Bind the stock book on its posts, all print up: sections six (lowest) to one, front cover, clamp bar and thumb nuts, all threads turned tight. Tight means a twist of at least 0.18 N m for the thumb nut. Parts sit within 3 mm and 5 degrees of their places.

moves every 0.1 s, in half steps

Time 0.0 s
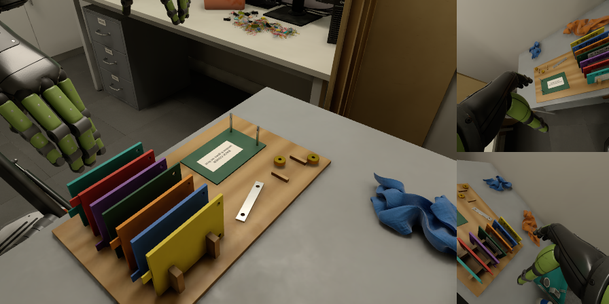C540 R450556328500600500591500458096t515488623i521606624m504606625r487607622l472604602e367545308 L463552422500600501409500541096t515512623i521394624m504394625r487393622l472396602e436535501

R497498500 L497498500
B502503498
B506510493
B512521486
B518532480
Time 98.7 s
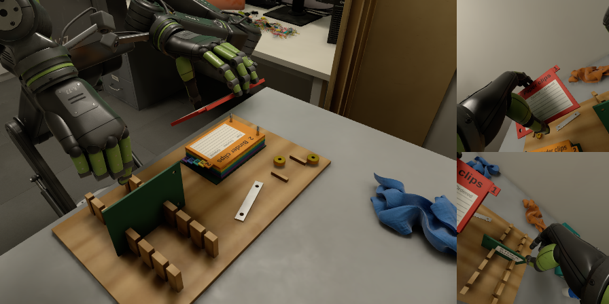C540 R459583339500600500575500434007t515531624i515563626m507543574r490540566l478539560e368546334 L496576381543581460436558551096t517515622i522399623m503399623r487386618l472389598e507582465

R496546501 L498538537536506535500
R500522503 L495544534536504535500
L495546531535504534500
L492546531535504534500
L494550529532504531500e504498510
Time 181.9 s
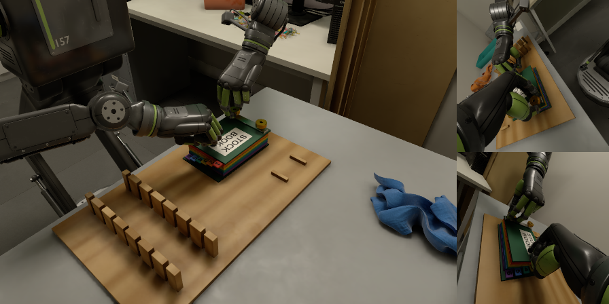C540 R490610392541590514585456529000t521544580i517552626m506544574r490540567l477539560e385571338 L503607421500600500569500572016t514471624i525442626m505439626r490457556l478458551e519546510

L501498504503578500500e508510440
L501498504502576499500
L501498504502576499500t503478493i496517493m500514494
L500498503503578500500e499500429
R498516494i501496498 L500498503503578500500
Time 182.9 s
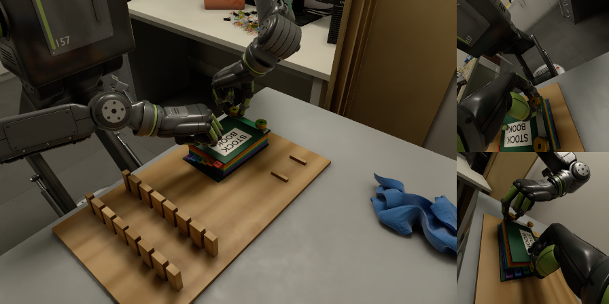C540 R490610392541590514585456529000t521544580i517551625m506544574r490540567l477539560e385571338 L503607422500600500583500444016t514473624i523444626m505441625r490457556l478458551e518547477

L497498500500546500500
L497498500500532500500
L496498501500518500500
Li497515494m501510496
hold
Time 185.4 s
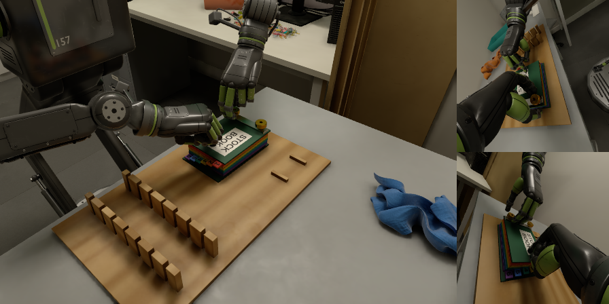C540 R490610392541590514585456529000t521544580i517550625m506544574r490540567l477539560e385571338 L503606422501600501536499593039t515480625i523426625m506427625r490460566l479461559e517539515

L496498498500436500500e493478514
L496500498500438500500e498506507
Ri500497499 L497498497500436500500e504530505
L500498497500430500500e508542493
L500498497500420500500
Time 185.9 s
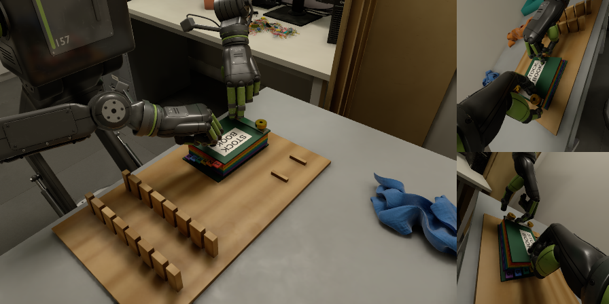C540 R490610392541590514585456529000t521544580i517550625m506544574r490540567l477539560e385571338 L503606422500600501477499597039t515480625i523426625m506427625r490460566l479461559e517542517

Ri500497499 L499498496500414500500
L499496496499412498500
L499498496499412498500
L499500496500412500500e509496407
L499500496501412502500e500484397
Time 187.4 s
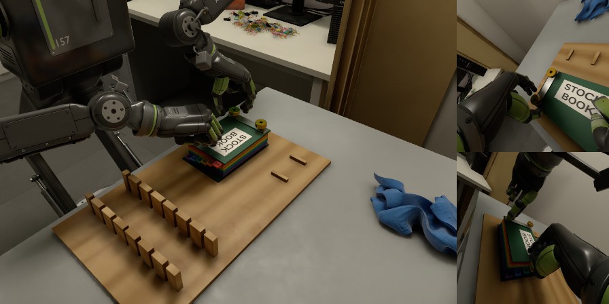C540 R490610392541590514585456529000t521544580i517551625m506544574r490540567l477539560e385571338 L503606421501600500405501469039t515480625i523426625m506427625r490460566l479461559e515535474

L501500502t500495500i500504500m500505500
L504502502
L504502502t500495500m500505500
Lt500495500i500504500m500505500
L500498500t500496500m500505500
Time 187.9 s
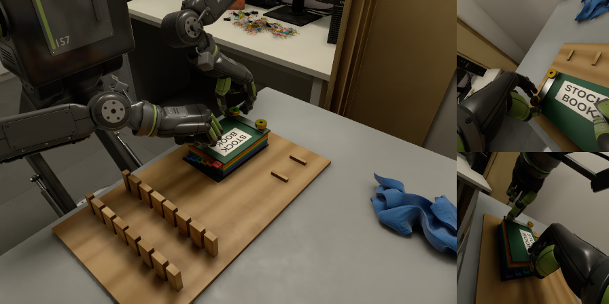C540 R490610392541590514585456529000t521544580i517551625m506544574r490540567l477539560e385571338 L504606421500600500405500469026t515474625i523431625m506434625r490460566l479461559e516535475

Lt500495500i500504500m500505500
Ri501496498 Lt500501500i500504500m500505500
Li500504500m500505500
L498498501500504500500i500504500m500505500
L498498501500516500500i500504501m500499500
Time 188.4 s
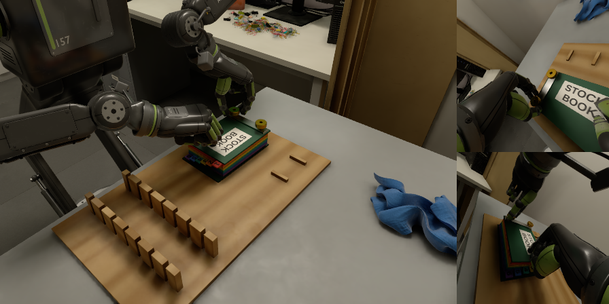C540 R490610392541590514585456529000t521544580i517550625m506544574r490540567l477539560e385571338 L504606421500600500404500471022t515475625i523437625m506439626r490460566l479461559e516535475

L497498500500530500500i500504500
L497498500500544500500i500505500
L498498501500556500500t500495499i500503499m500503499
Ri500497498 L498498501500568500500t501487497i499506498m500507498r500500498l500500499e509490562
L498498501500574500500t501482495i499508497m499509497r500500497l501500497
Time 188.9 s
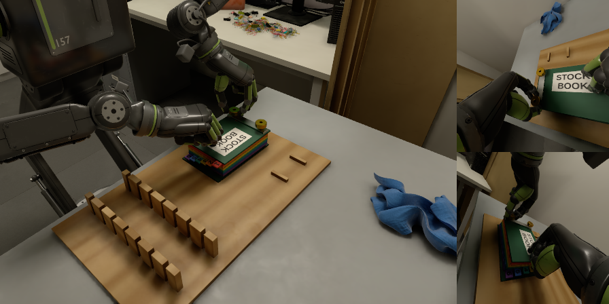C540 R490610392541590514585456529000t521544580i517550625m506544574r490540567l477539560e385571338 L504606421500600500402500521018t516473624i524440625m507440625r490460565l479461559e518534486

L498498501500576500500t501480495i499509497m499508497
L498498501499576498500t500479494i498511496m499509496r500500497e503504585
L500498503499576498500t500477492i498512495m500510495r500500497l500500498
L500498503500576500500t500475491i497513495m500512494l500500498
L500498503500578500500r500500497l500500498e492506576
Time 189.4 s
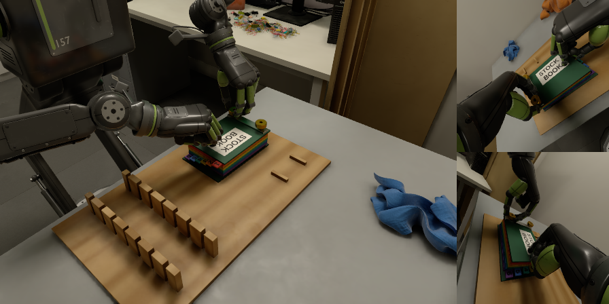C540 R490610392541590514585456529000t521544580i517550625m506544574r490540567l477539560e385571338 L504607421500600501439500579016t517471624i524440625m506439625r490460561l479461555e518535506

L503496503498576501500t499477492i497514495l500499498
L503498503500574500500r500499497l500499498
L501498504500570500500
L501498504500566500500l500499498
L503498503500562500500r499499499
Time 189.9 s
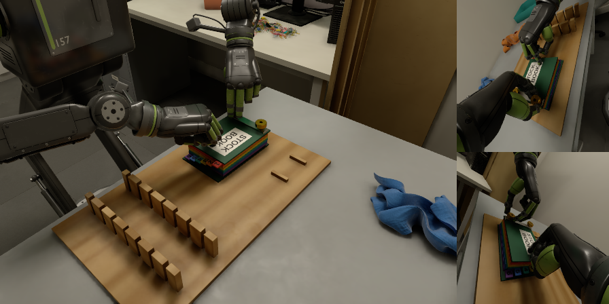C540 R490610392541590514585456529000t521544580i517550625m506544574r490540567l477539560e385571338 L503607421500600500501500600016t517470624i524439626m506439625r490459557l479459552e516535516

L503498503500560500500
Ri500497499 L503498503500562500500
L504498505501566502500t498478492r500499499l500499499
L503498503501572502500
L503498503500576500500
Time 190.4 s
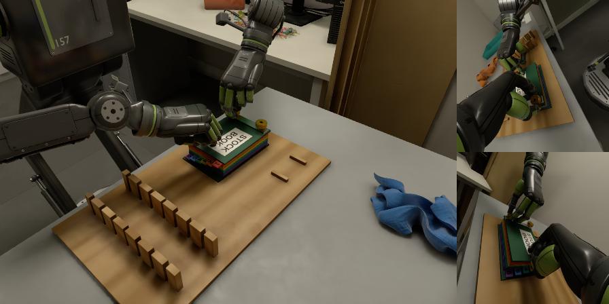C540 R490610392541590514585456529000t521544580i517551625m506544574r490540567l477539560e385571338 L503607421500600500558500581016t516470624i524439626m507438625r490458556l478458551e518541513

L503498503500576500500
L503498503503576500500e510514441
L501498504503578500500
L500498503503578500500t501479493m499516493r500499500e503502431
Ri500496498 L500498503502576499500
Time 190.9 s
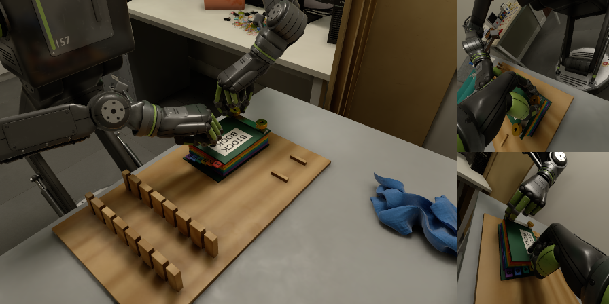C540 R490610392541590514585456529000t521544580i517551625m506544574r490540567l477539560e385571338 L504607421500600500597500524016t514470624i524440626m507438625r490457556l478458551e520545497

R496514495 L501498502502576499500
L500498503503578500500e495504430
L500498503503578500500
L500498503502578499500e489494435
R496516495 L500498503502574499500
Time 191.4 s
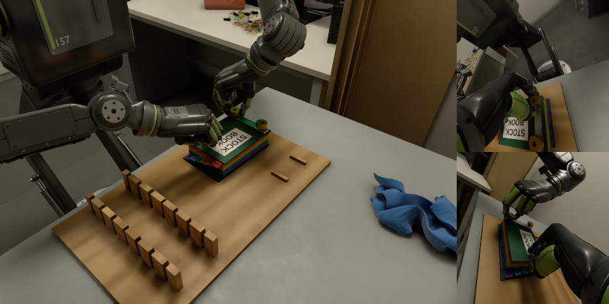C540 R490610392541590514585456529000t521544580i517550625m506544574r490540567l477539560e385571338 L504607422500600499589500454016t513471624i524441625m506439625r490457556l478458551e518546480

L500498503502564499500t503477492i498512495m499514493
L501498502502554499500t503479493i498511496m499513494
R496514495i500498499 L498498501502540499500t503484495i499508497m499510496
Ri500498499 L498498501500524500500t503481494i498509497m500511495e495494486
R496516495 L498498501500512500500t503482495i498508497m500510496
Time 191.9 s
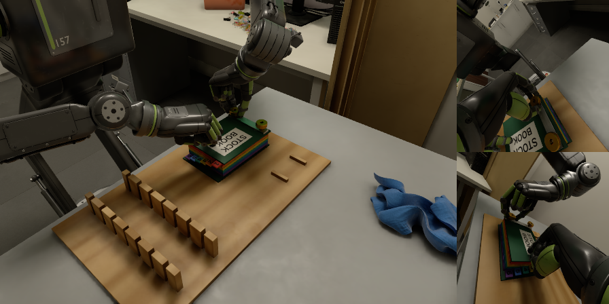C540 R490610392541590514585456529000t521544580i517550625m506544574r490540567l477539560e385571338 L504607422500600500566500425017t514472624i524441625m506440625r490457556l478458551e516545472

hold
Lt502479493i498510496m499511495
Lt502482495i499508497m499509496
Ri500499499 L500498500500496500500t501490498i500504499m500505498
Ri500499499 L500498500500494500500t500499500i500501500m500501500
L501498502500488500500t500502500i500498500m501498500
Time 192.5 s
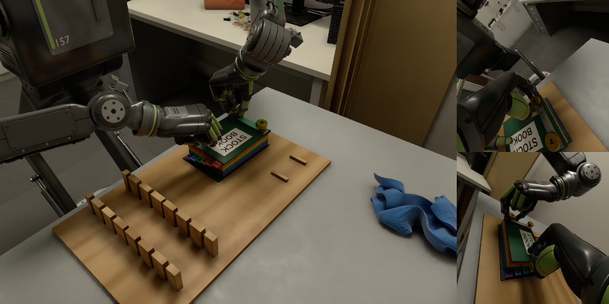C540 R490610392541590514585456529000t521544580i517550625m506544574r490540567l477539560e385571338 L504606422500600500566500425018t514473625i524441625m506439625r490457556l478458551e516545472

L501496502500478500500t500504500i499496500m500496500
L500496500500464500500t501508500i500488500m500490500r500501502l500501501
Ri500499499 L499496498500450500500i500487500m500487499r500503503l500502504e508502527
L498498501501436502500t501503500i500491500m500491500r500502506l501503504
L498498501500422500500m500497500r500500504l501501505e512498556
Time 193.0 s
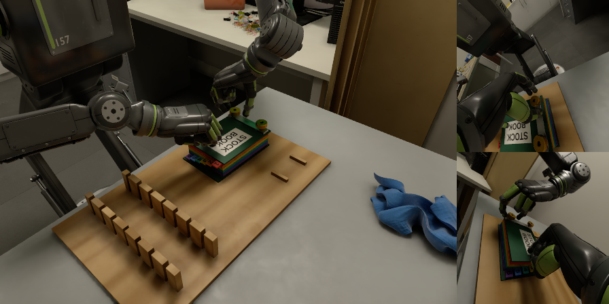C540 R490610392541590514585456529000t521544580i517550625m506544574r490540567l477539560e385571338 L504606422500600501590500456039t515481625i523428625m507426625r490459559l478460554e518546479

Ri500500499 L500498500500414500500i500499500r500500503
L500496500500414500500r500500502l500500502
R496514495 L500498500498414501500r500500502l500500502e505492578
L500498500500412500500r500500502
L500496500500412500500r500500502l500500502
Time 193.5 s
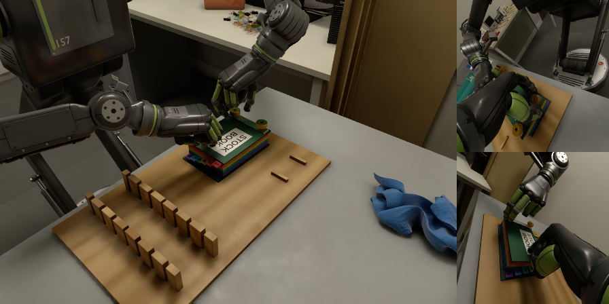C540 R490610392541590514585456529000t521544580i517550625m506544574r490540567l477539560e385571338 L504606422500600501594500534038t515480625i523427625m506426625r490459564l478461558e520544498

L497498500500414500500r500500502
L499498498499414498500e490484567
L499498498499412498500r500501501l501500501
Ri499500500 L499496498498418501500e486464544
L497496500498426501500
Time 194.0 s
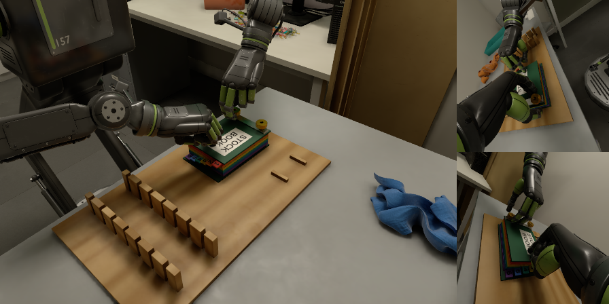C540 R490610392541590514585456529000t521544580i517550625m506544574r490540567l477539560e385571338 L504606422500600501542499591038t515480625i523427625m506427625r490460566l479461560e517539514

Ri499501500 L497496500500434500500
L496498498500438500500e496494511
L497500497500438500500e502522509
L502500499500436500500e505530506
L502498499500430500500
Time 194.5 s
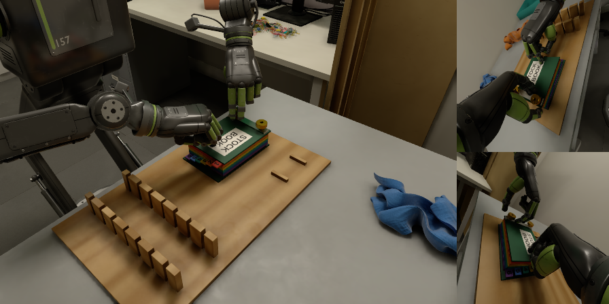C540 R490610392541590514585456529000t521544580i517551625m506544574r490540567l477539560e385571338 L504606422500600501484499599038t515480625i523427625m506427625r490460566l479461560e516539517

L500496497500422500500
L499498496500416500500
L499498496500412500500e513492430
L497500497500412500500
L499500498500410500500
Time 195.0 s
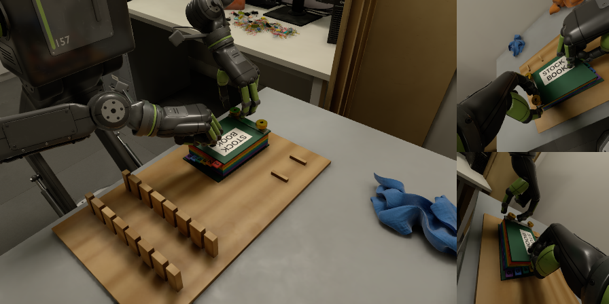C540 R490610392541590514585456529000t521544580i517551625m506544574r490540567l477539560e385571338 L504606421500600500420500561038t515480625i523427625m506427625r490460566l479461560e519539503

L499500498500410500500e501496404
L499500498502412499500
L499500498503418500500
L497500500501428502500e485488428
L497500500501444502500e485476447
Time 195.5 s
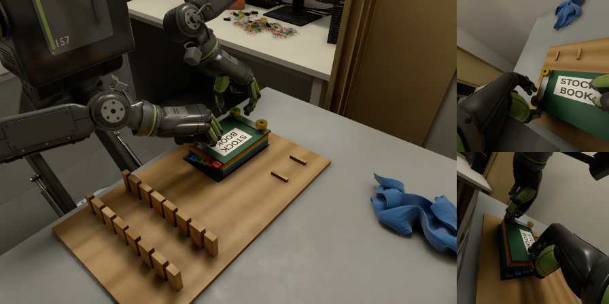C540 R490610392541590514585456529000t521544580i517551625m506544574r490540567l477539560e385571338 L504606421500600500401500489038t515480625i523427625m506427625r490460566l479461560e518539480

L500498500503458500500e487478461
L500498500502476499500
L498498501500490500500
hold
hold
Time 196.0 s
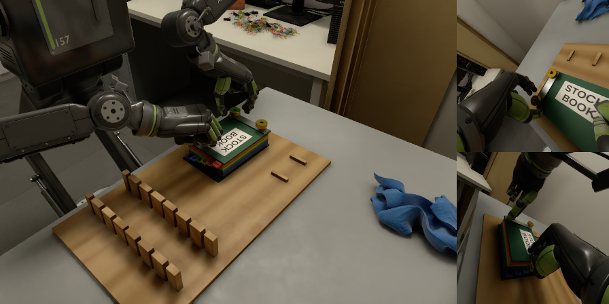C540 R490610392541590514585456529000t521544580i517551625m506544574r490540567l477539560e385571338 L504606421500600500405500468038t515480625i523427625m506427625r490460566l479461560e516536475

L500502503t500497500i500502500m500502500
Lt500494500i500505500m500505500
L501502502m500505500
L500500500t500495500i500505500m500505500
Lt500495500i500505500m500505500
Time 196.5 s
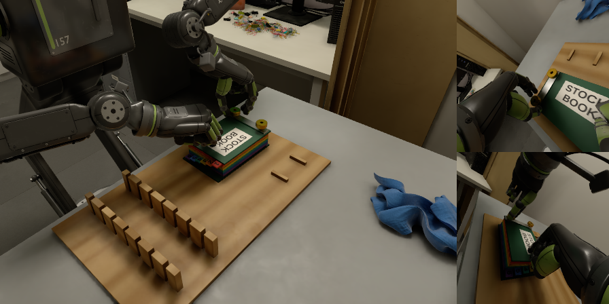C540 R490610392541590514585456529000t521544580i517551625m506544574r490540567l477539560e385571338 L504607421500600500405500468028t515475625i523432625m506432625r490460566l479461560e516536475

Lt500501500i500505500m500505500
Lt500501500i500505500m500505500
L498498501500502500500i500505500m500505500
L498498501500512500500i500505500m500505500
L498498501500524500500m500505500e503488519
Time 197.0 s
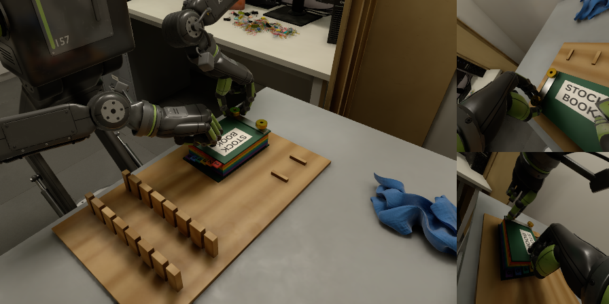C540 R490610392541590514585456529000t521544580i517551625m506544574r490540567l477539560e385571338 L504607421500600501404500472021t515475625i524438626m506439626r490460566l479461560e516536476

L498498501500538500500t500494499i500503499m500502499
L497498500500552500500t501484496i499507497m499506497r500499498l500500498
L497500500498564501500t502475492i498512495m499509494r500500497
L498498501497572500500t502475491i498514495m499511494l501500497e508494570
L498496501499576498500t502475492i498515495m500511495r500500497
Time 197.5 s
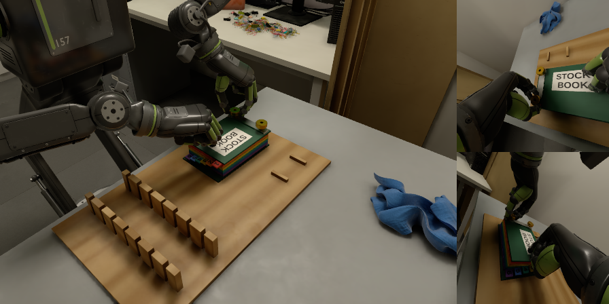C540 R490610392541590514585456529000t521544580i517551625m506544574r490540567l477539560e385571338 L504607422499600500402499522016t516471624i524439625m506441624r490460563l479461558e518534488

L498496501500576500500r500500497l501500498
L498496501500576500500r500500497l500500498e500506585
L498498501499576498500t501477492r500500497l500500498
L498498501499576498500
L500496503500576500500i496516494r500499497l500499498e490500567
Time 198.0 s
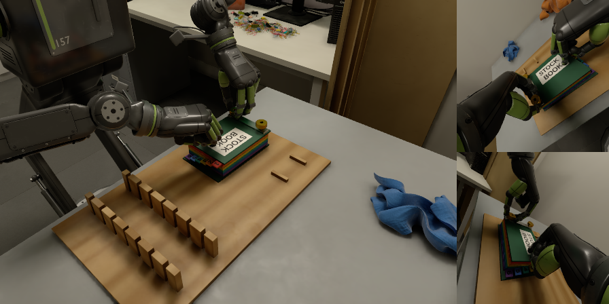C540 R490610392541590514585456529000t521544580i517551625m506544574r490540567l477539560e385571338 L504607421500600500440500580016t516470624i525438626m506441625r491460560l479461554e518536509

L500498503500576500500
L498498504501574502500
L498498504501568502500r499499498l500499498
L500496503498562501500
Ri500500499 L501496504498560501500
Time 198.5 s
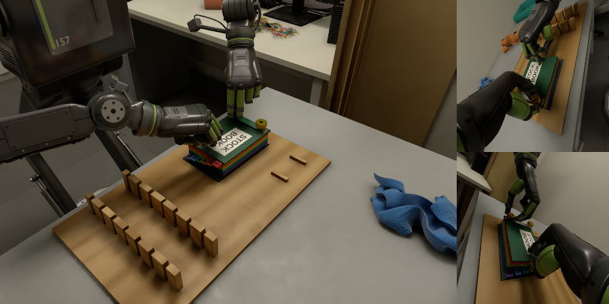C540 R490610392541590514585456529000t521544580i517551625m506544574r490540567l477539560e385571338 L504607421500600500501500600016t516470624i525438626m506440625r490459556l478459552e516535516

L501498504500562500500m499512494r500498499l500499499
L501498504501564502500
L501498504503568500500
Ri500499499 L501498504501574502500
L500498506501576502500
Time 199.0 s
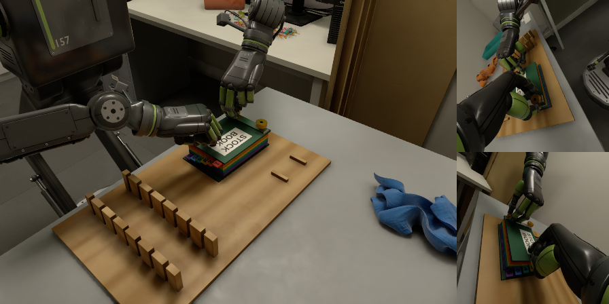C540 R490610392541590514585456529000t521544580i517551625m506544574r490540567l477539560e385571338 L504607421500600500559500581015t516469624i525437626m506440625r490457556l478458551e518542512

L500498506501576502500e511518445
L500498506503578500500
L500498506503578500500
L500498506503578500500e502502429
Ri500498499 L500498506503578500500
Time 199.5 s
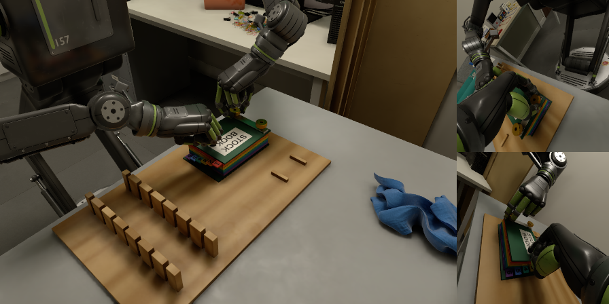C540 R490610392541590514585456529000t521544580i517551625m506544574r490540567l477539560e385571338 L504607421500600499597500523015t514469624i525438626m506439625r490457556l478458551e520545496

L500498506503578500500
R498514494 L500498506503576500500
L500498506503576500500e490498434
L500498506502576499500
L500498506502570499500
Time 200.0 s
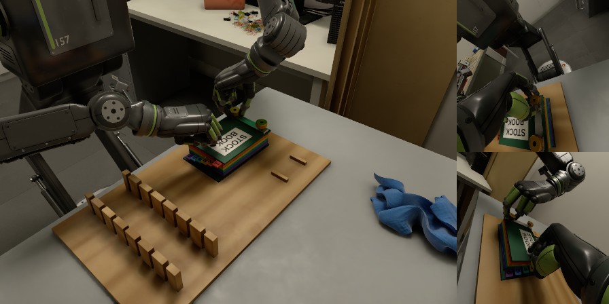C540 R490610392541590515585456529000t521544580i517551625m506544574r490540567l477539560e385571338 L504607422500600499589500454015t513470624i525439625m506440625r490457556l478458551e518546479

L500498506504560499500t505477492e488494462
L501498504504546499500
L501498504502532499500
L501498504502516499500
hold
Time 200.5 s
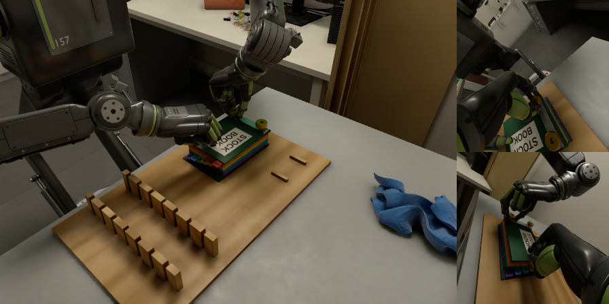C540 R490610392541590514585456529000t521544580i517551625m506544574r490540567l477539560e385571338 L503607422500600499566499425015t514471624i525440625m506441625r490457556l478458551e516545472

Ri500498499 L501498504503500500500
hold
Lt504482495i497511496m500508497
L500498503503496500500t501494499i499504499m500503499
L500498500504490499500t500501500i500499500m500499500
L500498500504482499500t500503500i500497500m500497500
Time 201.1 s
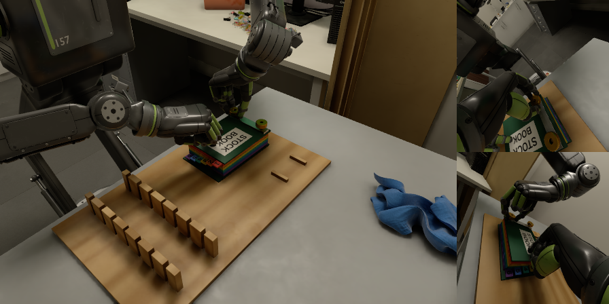C540 R490610392541590514585456529000t521544580i517551625m506544574r490540567l477539560e385571338 L503607422500600500569500428019t514472624i525438626m505439625r490457556l478458551e516545472

L500496500503470500500t500505500i500495500m500495500
L498496501501454502500t501511500i500487500m500487500r500502504l500502503e507496526
Ri500498499 L498496501500440500500t501507500i500489500m501486500l500501503
L498496501500428500500t501503500i499493500m501492500r500502507l501502506
L500498500500418500500r500501505l500501502
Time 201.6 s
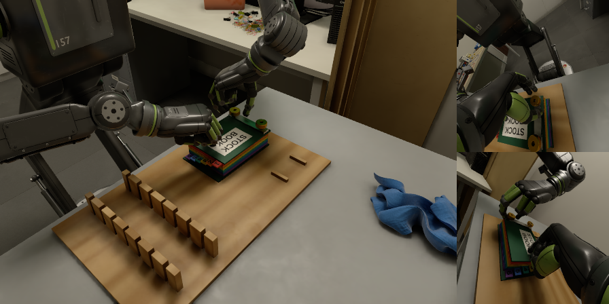C540 R490610392541590514585456529000t521544580i517550625m506544574r490540567l477539560e385571338 L504606422500600501596500472040t515481624i524426626m506425625r490459561l478460555e518546480

L500498500500414500500i499501500r500500504l501502503e511500570
L500498500500414500500m500501500r500500502l501501503
L500496500500414500500r500500502l501500504e503492577
L498498501500412500500r500500502l500500502
L499496498499412498500l500500501e493484578
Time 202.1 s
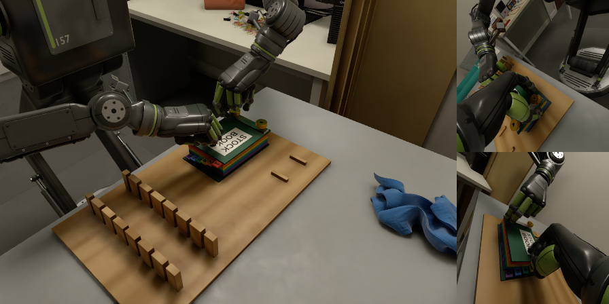C540 R490610392541590514585456529000t521544580i517550625m506544574r490540567l477539560e385571338 L504607422500600501587500550038t515480624i523427626m506427625r490460565l479461559e520545500

L499498498499414498500
R495516494i500499499 L499496498500414500500
L499496498500416500500e487468549
R495514494i500499499 L499498498500424500500
L499498498500432500500
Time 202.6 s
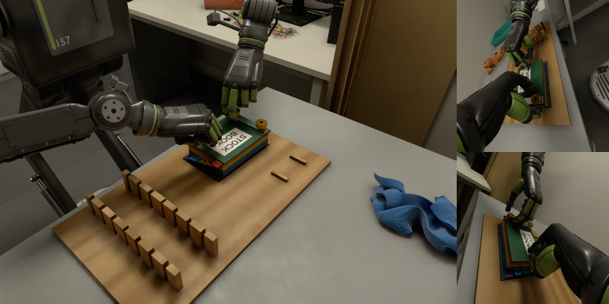C540 R490610392541590514585456529000t521544580i517550625m506544574r490540567l477539560e385571338 L504607422500600501530499596038t515480624i523427626m506427625r490460566l479461559e517538514

Ri500500499 L497498500500436500500
R496516495 L496498498500438500500e498498510
L496498498500438500500e504526507
L499500498500432500500e507538496
L502498499500422500500
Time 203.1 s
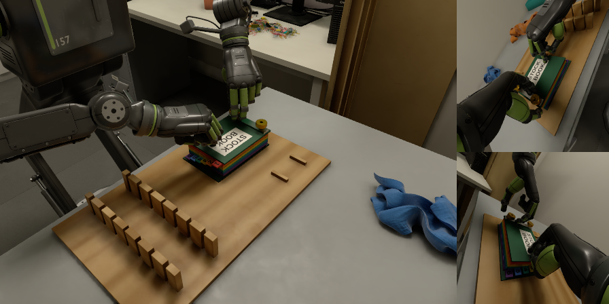C540 R490610392541590514585456529000t521544580i517550625m506544574r490540567l477539560e385571338 L504607422499600501470498595038t515480624i523427626m506427625r490460566l479461559e516539516

L502496496500414500500
L499498496500412497500
L499498496502412499500
L500498497500412500500e506490410
L499500498502412499500
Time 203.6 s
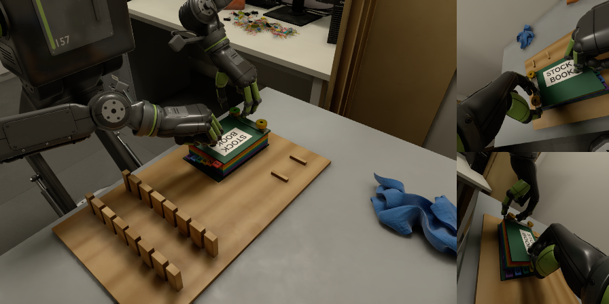C540 R490610392541590514585456529000t521544580i517550625m506544574r490540567l477539560e385571338 L504606421499600500410499545038t515480624i523427626m506427625r490460566l479461559e519540499

Ri500501500 L500500500502412499500e494486402
L499500498503416500500
L499498498503424500500e489496427
L497500500503438500500e487486442
L498498501502456499500e486472459
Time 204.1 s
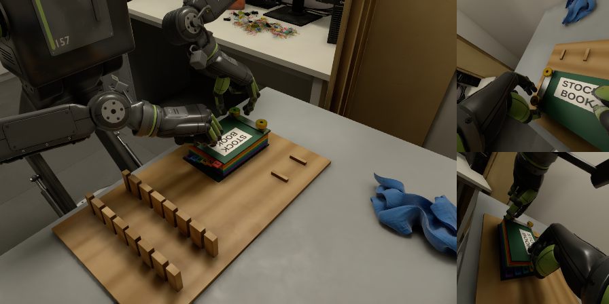C540 R490610392541590514585456529000t521544580i517551625m506544574r490540567l477539560e385571338 L504606421500600501402500479038t515480624i523427626m506427625r490460566l479461559e517537478

L498498501500472500500
L498498501500486500500e495488488
hold
L500498500
hold
hold
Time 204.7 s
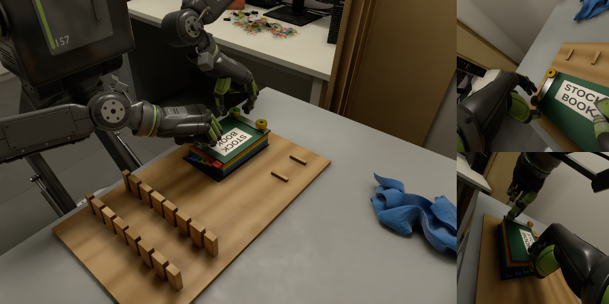C540 R490610392541590514585456529000t521544580i517551625m506544574r490540567l477539560e385571338 L504606421500600501405500470038t515480624i523427626m506427625r490460566l479461559e515534475

Ri499499499 L501502502t500495500i500506500m500505500
L501504502497500500500
Lt500495500i500506500m500505500
Lt500496500i500506500m500505500
L498498501t500496500i500506500m500505500
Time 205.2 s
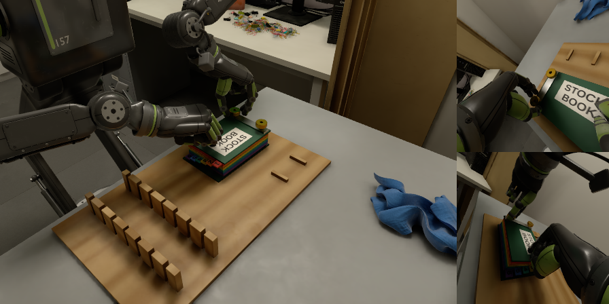C540 R490610392541590514585456529000t521544580i517551625m506544574r490540567l477539560e385571338 L504607421500600500405500470025t515475625i523435626m506433625r490460566l479461559e516535475

Lt500501500i500506500m500505500
Lt500501500i500506500m500505500
L498498501500502500500i500502500m500505500
L498498501500512500500i500501499m500505500
L497498500500524500500m500505500
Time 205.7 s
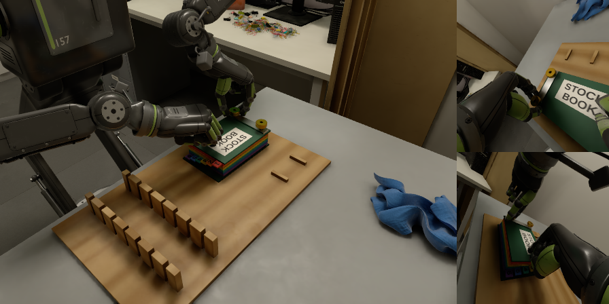C540 R490610392541590514585456529000t521544580i517551625m506544574r490540567l477539560e385571338 L504607422500600500403500476022t515476625i524438626m506440626r490460566l479461559e516535476

R496514495 L499498498500538500500t501489498i499508498m500504498l500500499
L499498498500552500500t501480495i498513497m499507496r500500497l500500498
L497498497499566498500t502472491i498518494m499510494l501500497e508492554
L497498497497574500500r500500497
Ri500501500 L496498495498578501500t501475491r500500497l501499497
